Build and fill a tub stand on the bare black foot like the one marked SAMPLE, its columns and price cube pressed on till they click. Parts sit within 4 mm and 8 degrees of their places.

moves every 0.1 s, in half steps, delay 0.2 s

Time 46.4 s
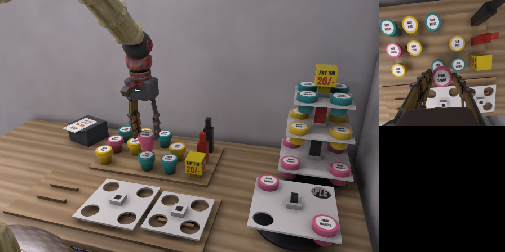C526 R466613476499600500593501464056e434480397

R600492452
R602494450
R603494452
R602492453
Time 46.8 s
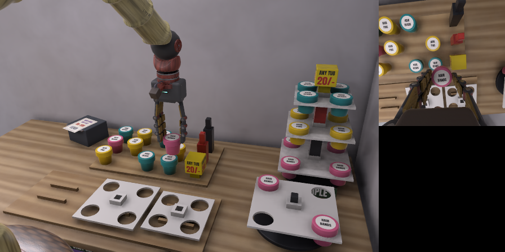C526 R487612467499600500593501464056e443480393

R600494452
R600494452
R602492453500498497500
R600494452
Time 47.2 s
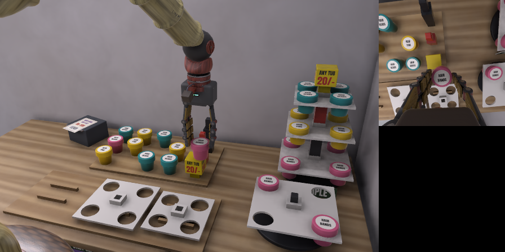C526 R509611457499600500593501464056e453482389

R599496453
R601496455
R601496455
R599498453
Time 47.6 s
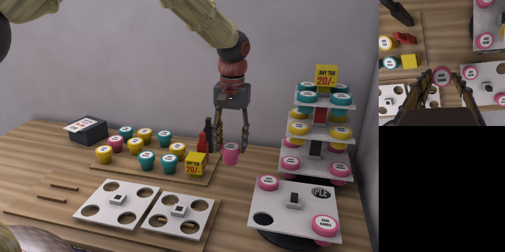C526 R530611448499600500594501465056e464486386

R596498453
R598498455
R596500453
R598502455
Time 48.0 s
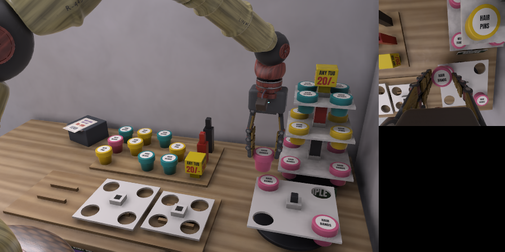C526 R552611438499600500594501465056e476492383

R598504455
R595508455
R581512461
R566516468
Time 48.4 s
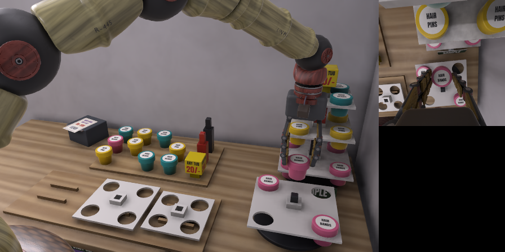C526 R573613429499600500594501465056e488502380

R540516480
R518516490
R503506497
hold
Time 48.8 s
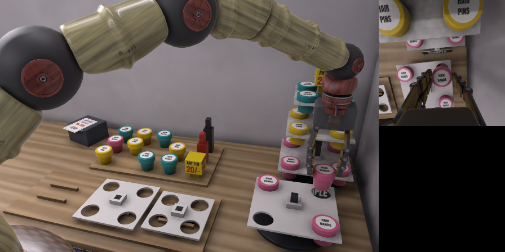C526 R584617425500600500594500465056e495510379

R497496497
hold
hold
R497496500
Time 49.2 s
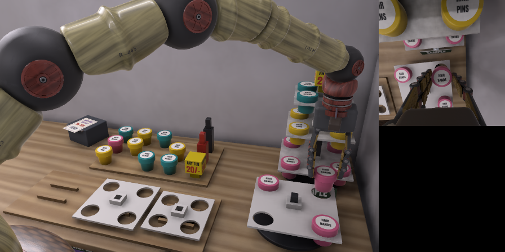C526 R584618424500600500594500465056e495511378

R494494503
hold
hold
R496496499
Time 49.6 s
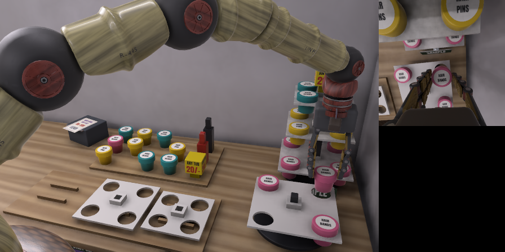C526 R584618425500600500594500465056e495511379

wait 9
R494508497
R493520496
R494530497
R497530497
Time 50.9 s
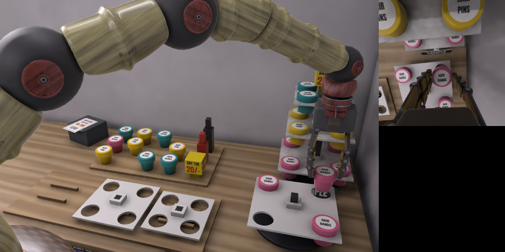C526 R583619425500600500594500465056e495511379

R496532499
R497530500
R497522500
R497516497500500500512
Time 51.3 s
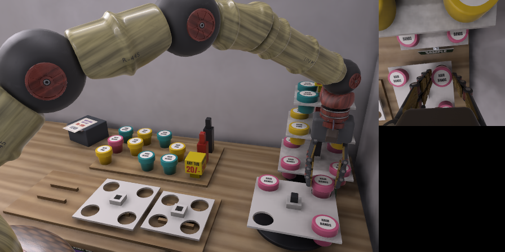C526 R583627425500600500594500465056e496515379

hold
hold
R497494500
hold
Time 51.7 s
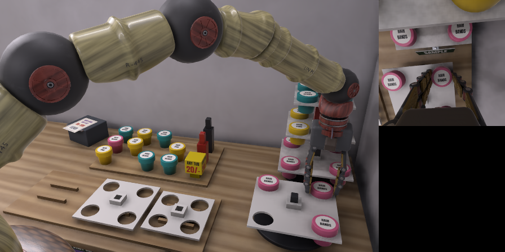C526 R583630424500600500594500465057e497516380

hold
hold
hold
R497478497
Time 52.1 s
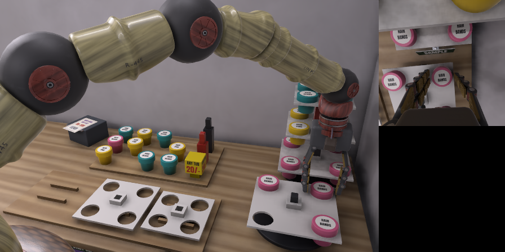C526 R583630425500600500594500465069e497516380

R494458500
R483444506
R466446515
R440454531
R418464546
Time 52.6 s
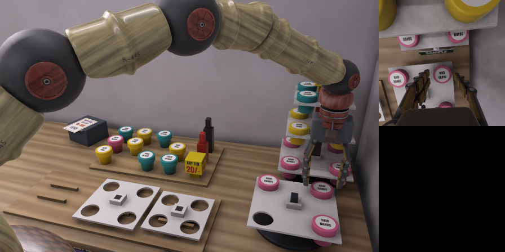C526 R581623425500600500594500465069e493510380

R401478552
R400484554
R400490554
R401492555
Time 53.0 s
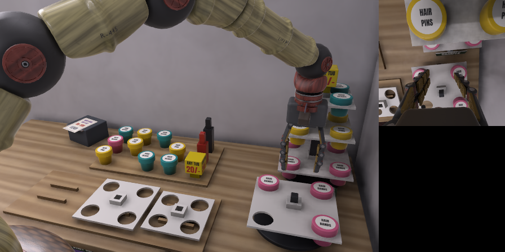C526 R564617435500600500594500465069e482499383

R398496555
R397498557
R398500555
R398500555
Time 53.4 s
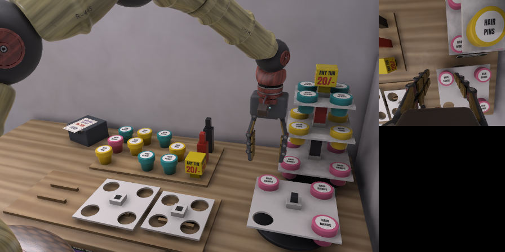C526 R544616447501600500594499465069e471492388

R400500557
R398502555
R398504555
R398504555
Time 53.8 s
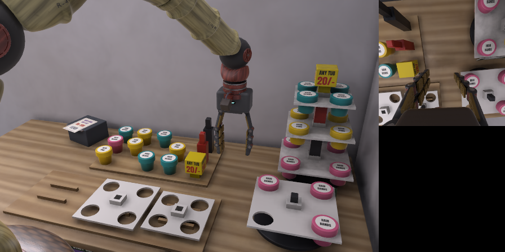C526 R523617459501600500594499465069e461489393

R401504555
R401504555
R401506555
R401506555
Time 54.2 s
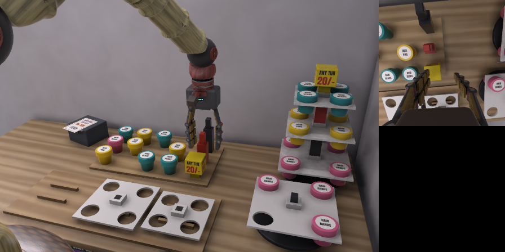C526 R502618470501600499594499465069e451488399

R401506552
R403506554
R403506554501502501500
R401508555
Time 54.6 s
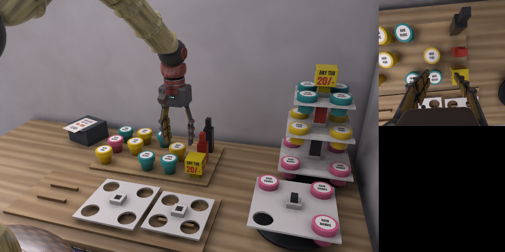C526 R481620482501600499594499465069e441489405

R403508554
R403506554
R403506554
R403506554
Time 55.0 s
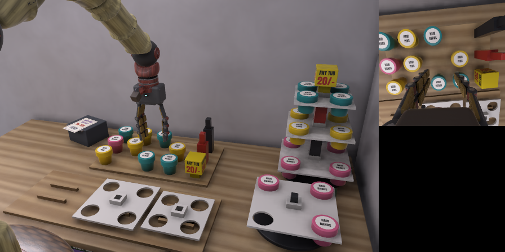C526 R460623494501600499593499464069e432492412

R404508552
R407506552
R417506548
R430504539
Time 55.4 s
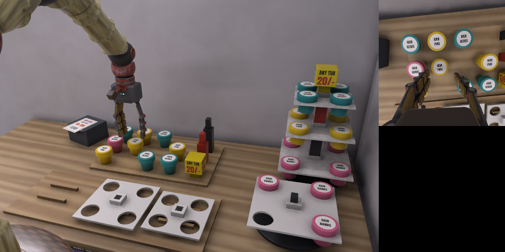C526 R439625506501600499593499464069e422497419

R451500525
R469498515
R487496505
hold
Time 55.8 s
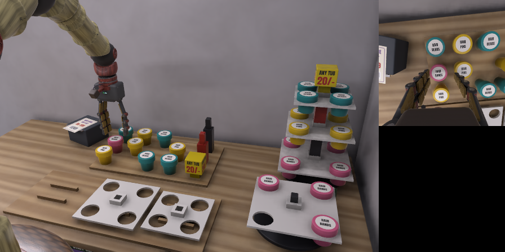C526 R425626514501600499593499464069e416501423

hold
hold
hold
hold
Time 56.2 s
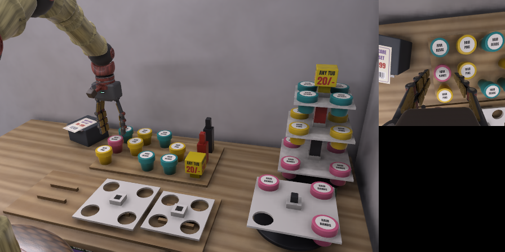C526 R424626514500600500593500464069e416501423

R504498496
hold
hold
hold
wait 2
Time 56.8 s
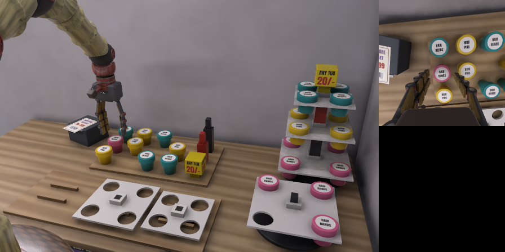C526 R425626514500600500593500464069e416501423

hold
R503506497
R503518497
R501528496
R500526497
R500518497
R500510497501500501486
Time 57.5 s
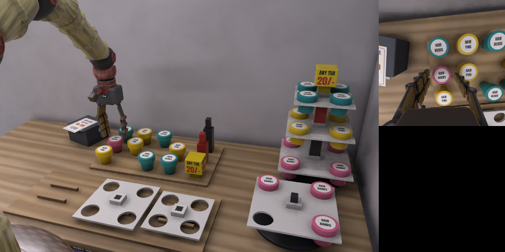C526 R425631514500600499593500464069e417504425

R501504496
R501502496
hold
hold
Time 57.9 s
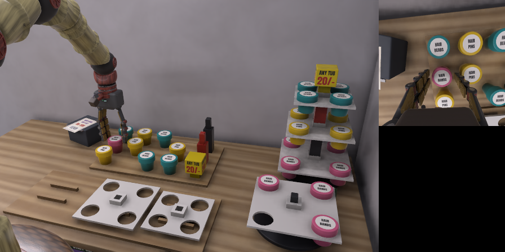C526 R425634514500600500593500464068e417505426

hold
R501496499500500500496
hold
hold
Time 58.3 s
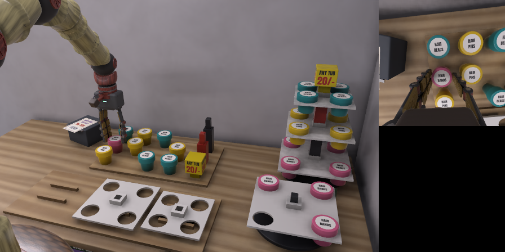C526 R425634514500600500593500464057e417505426

R501480496
R501460496
R507434490
R516420480
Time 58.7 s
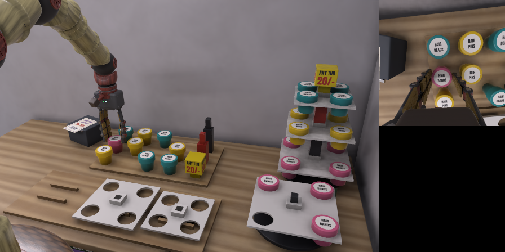C526 R425632514500600500593500464057e417503424

R537418461
R555430442
R569446430
R576460426499500499500
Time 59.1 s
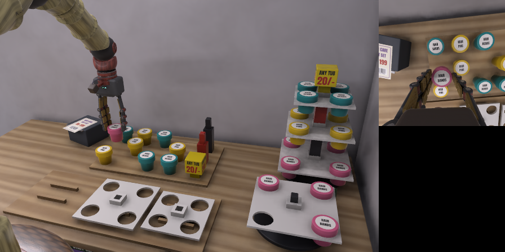C526 R430618509500600500593500464057e420492415

R577474421
R575480420
R578484420
R578490420
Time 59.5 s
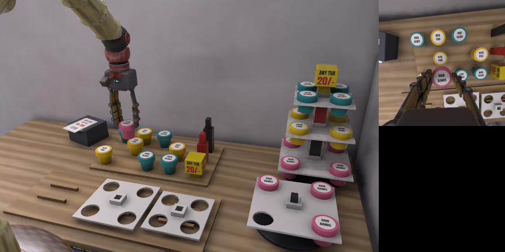C526 R446610494500600501593500464057e426482404

R580494418
R578494420
R578496420
R577500419
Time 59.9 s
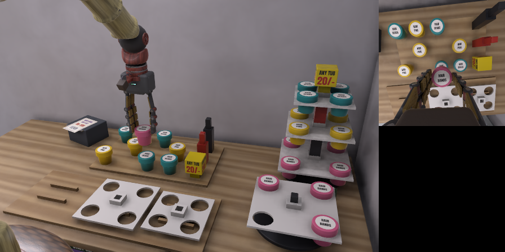C526 R462608477500600501593501464057e432477394

R580502418
R580502418
R578504420499498499500
R578504420
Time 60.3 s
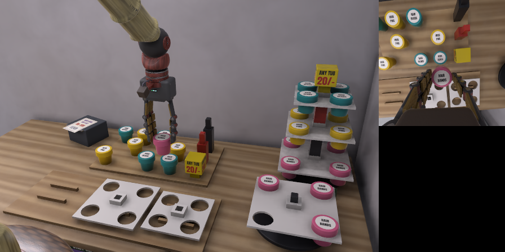C526 R479609461500600501593501464057e439474386

R578508420
R578508420
R577508421
R577508421
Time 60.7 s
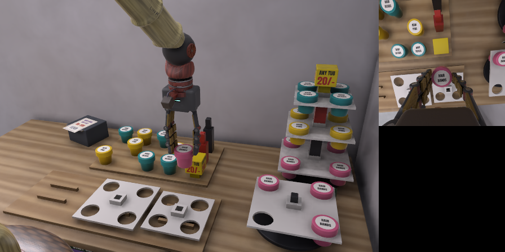C526 R496611445500600501594501465057e446474379

R577508421
R577508421
R577508421
R575510420
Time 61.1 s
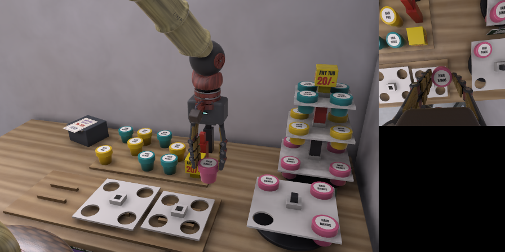C526 R512613429499600501594501465057e454475373

R575510420
R574508424
R565506434
R552504445
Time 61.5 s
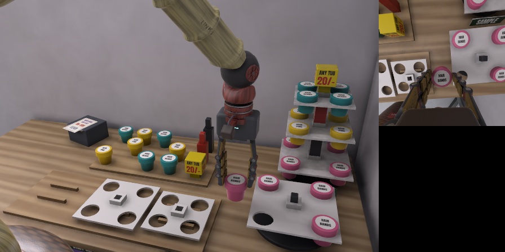C526 R529616412499600501594501465057e462478367

R536500462
R520500475
R508498488
hold
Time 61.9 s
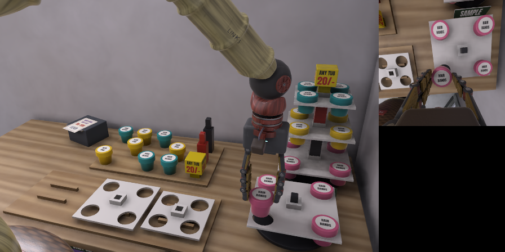C526 R539618402499600501594501465057e467480364

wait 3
R497496500
R496496502
hold
R496496502
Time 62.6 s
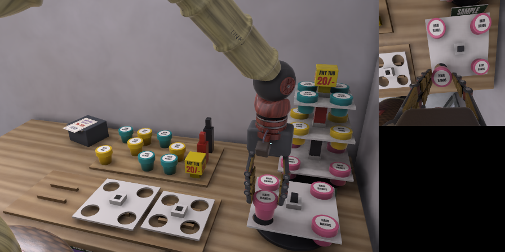C526 R540618401500600500594500465057e467480364

hold
hold
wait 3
R496506499
R494520500
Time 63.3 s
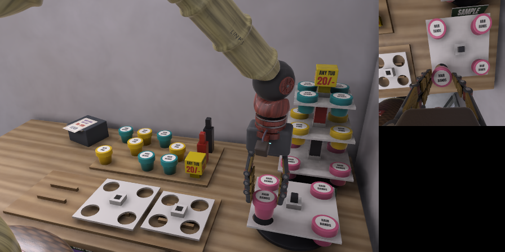C526 R540618401500600500594500465057e467480364

R496530502
R497532500
R499532499
R497530497
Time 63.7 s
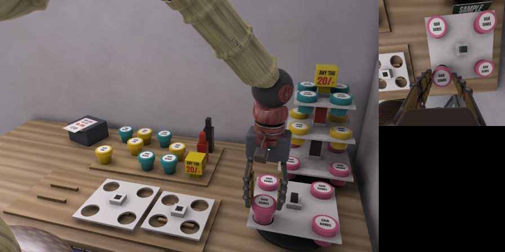C526 R540624402500600500594500465057e470482366

R496524499
R496516499500500500512
R497506500
hold
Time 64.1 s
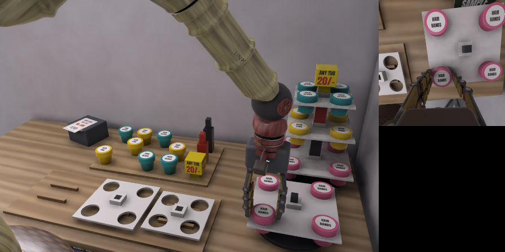C526 R539630402500600500594500465057e472486367

hold
hold
hold
hold
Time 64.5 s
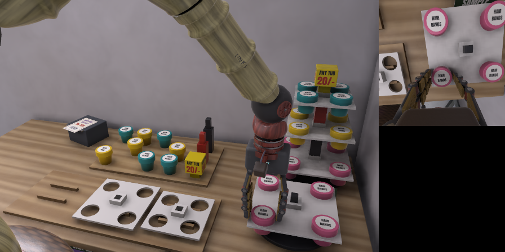C526 R539630402500600500594500465069e473486367

hold
R499478499
R496460502
R492446514
R485446533500500500477
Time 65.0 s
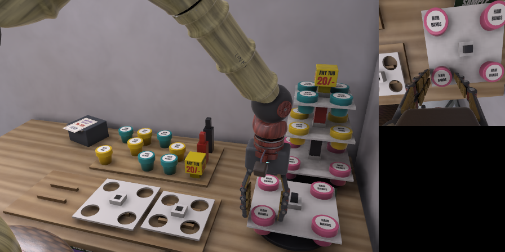C526 R540628402500600500594500465069e471484366

R482450566
R477460591
R472468606500498500500
R471472607
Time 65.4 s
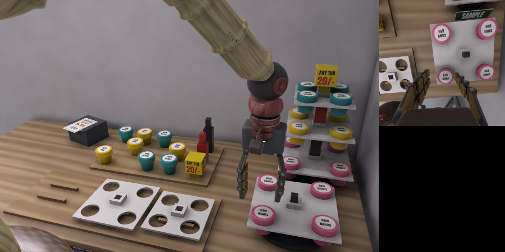C526 R537617411500600500594500465069e466481371

R471476607
R471480607501498501500
R471482607
R469482608501498499500
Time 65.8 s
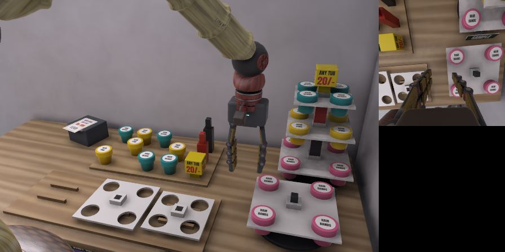C526 R531613434500600499594500466049e463483381

R469484608501498499500
R469484608
R471486610503498500500
R471486610503498500500
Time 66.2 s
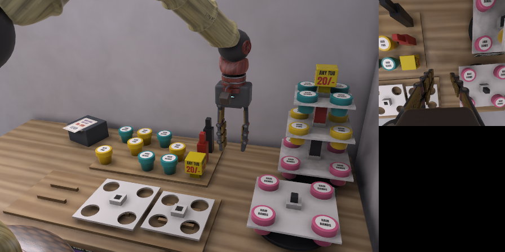C526 R525610457500600499594499467046e461488392

R472488608
R472488608503498500500
R471488607
R471488604
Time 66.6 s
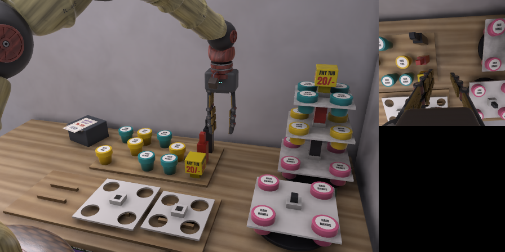C526 R519608481500600499595500468046e460497405

R474488594
R478490578500498500500
R486492553
R490494531
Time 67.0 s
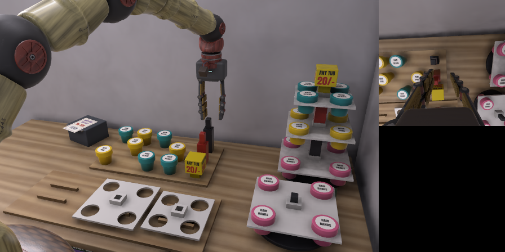C526 R513606502500600499595500469046e459508417

R496494510503500500500
R499494501
hold
hold
